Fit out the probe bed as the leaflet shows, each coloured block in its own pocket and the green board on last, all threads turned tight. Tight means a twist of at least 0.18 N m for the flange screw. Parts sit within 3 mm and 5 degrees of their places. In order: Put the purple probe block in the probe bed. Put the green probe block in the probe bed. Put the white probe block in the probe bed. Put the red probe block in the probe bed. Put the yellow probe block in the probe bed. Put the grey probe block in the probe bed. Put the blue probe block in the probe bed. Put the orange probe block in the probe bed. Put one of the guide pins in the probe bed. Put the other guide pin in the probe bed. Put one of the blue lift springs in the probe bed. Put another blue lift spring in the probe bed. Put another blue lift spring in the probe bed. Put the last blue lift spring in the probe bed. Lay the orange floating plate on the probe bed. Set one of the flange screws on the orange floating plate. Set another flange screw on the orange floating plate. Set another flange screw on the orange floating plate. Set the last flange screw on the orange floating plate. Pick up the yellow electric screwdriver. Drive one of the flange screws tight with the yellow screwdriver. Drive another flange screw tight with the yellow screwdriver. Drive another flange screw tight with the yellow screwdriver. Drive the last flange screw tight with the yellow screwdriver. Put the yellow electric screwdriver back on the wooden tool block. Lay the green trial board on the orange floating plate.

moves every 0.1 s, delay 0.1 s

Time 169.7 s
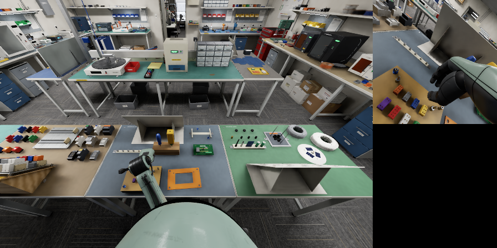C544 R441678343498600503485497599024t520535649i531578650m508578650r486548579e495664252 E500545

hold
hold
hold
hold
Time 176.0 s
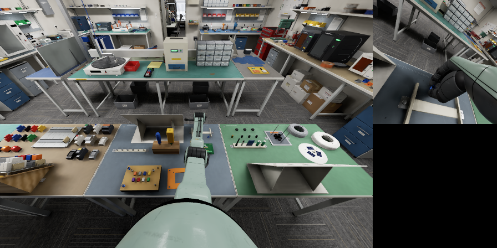C544 R526693437500600500525500597005t520543648i531568650m508567650r486548577e513625322 E500545

R500481497500495500500t500507498m500495498r500500497
R502475494500492500500r500500497
R504472487500490500500r500500497
R506471481500489500500r500501497
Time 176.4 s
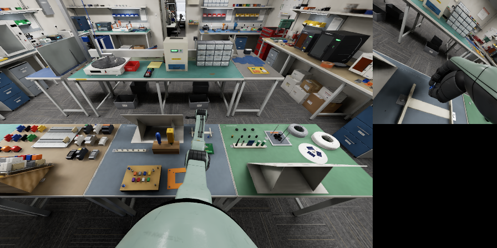C544 R527682434500600501513499599005t520543648i531567650m508567650r487548573e515629318 E500545

R508476472500488501500t501508498r500501497
R511482463500486501500
R512488456500485501500r500501497
R512493452500484501500
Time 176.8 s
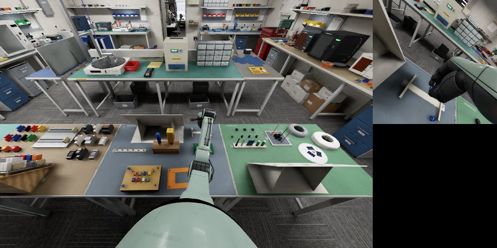C544 R532673416500600503490497599005t520543649i531568650m509567650r486550569e519639307 E500545

R507498448499483501500
R497501447499483501500r500502499
R487501449499483501500
R477501453499483501500
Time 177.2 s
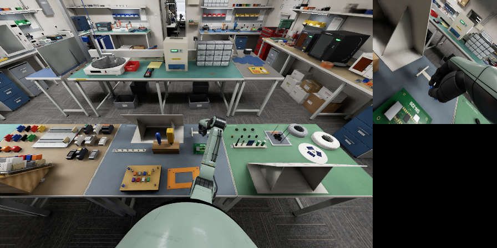C544 R529673394499600504465496593005t520543649i531568650m508567650r486552568e520650292 E500545

R470501456499484501500
R465501460499486502500
R461501463498489502500
R459501465
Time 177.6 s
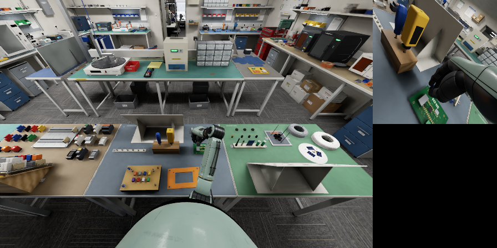C544 R516673378497600504449495586005t520543649i531568650m508567650r486552568e515657280 E500545

R457501467
R455501469
R454501470
R454500471
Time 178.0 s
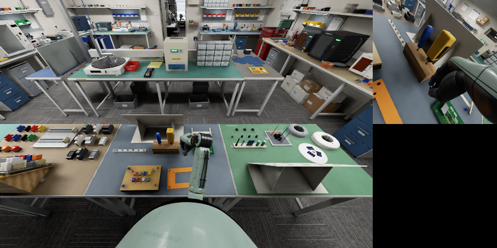C544 R496673364497600503448496585005t520543649i531568650m509567650r486552568e507662266 E500545

R455500472
R455500473
R454501472
R454501472
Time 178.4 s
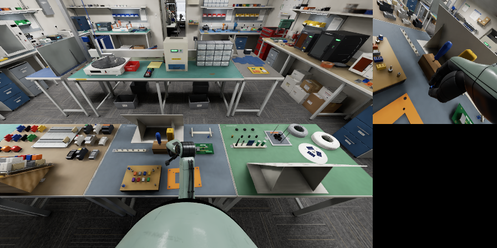C544 R473673349497600502448496585005t520543649i531568650m509567650r486552568e502664254 E500545

R457501473
R463502477
R471505482
R482508489
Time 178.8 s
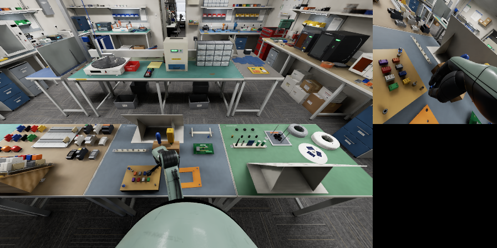C544 R458675340497600502448496585005t520543649i531568650m509567650r486552568e502665247 E500545

R492509495
R497506498
R499503500
hold
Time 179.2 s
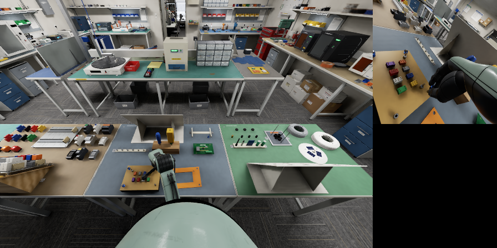C544 R457677339496600502448496585005t520543649i531568650m509567650r486552568e502665244 E500545

hold
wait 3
R501502500501500499500
R501504500
R501505500
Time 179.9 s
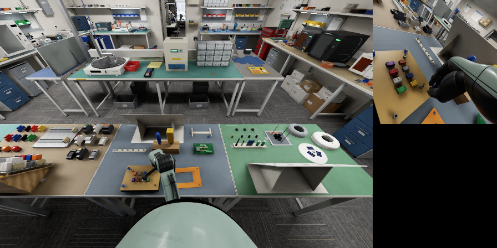C544 R457678339497600503448496585005t520543649i531568650m509567650r486552568e503665244 E500545

R501505500
R500507500
R500509500
R500509500
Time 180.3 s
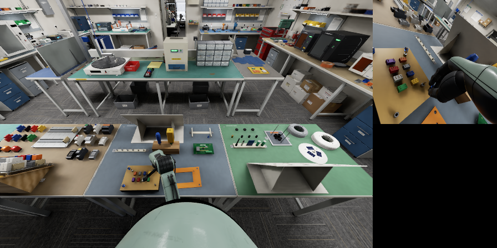C544 R457681339497600503448496585005t520543649i531568650m508567650r486552568e503665242 E500545

R500507500
R500504500
hold
hold
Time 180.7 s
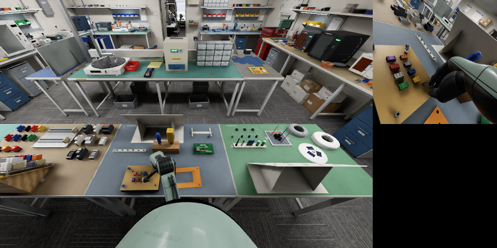C544 R457683339497600503448496585005t520543649i531568650m508567650r486552568e503665241 E500545

hold
R500500500t500504499i499498499m500498499
R500501500t500499500i500499500m500499500
Ri500501500m500501500
Rm500501500
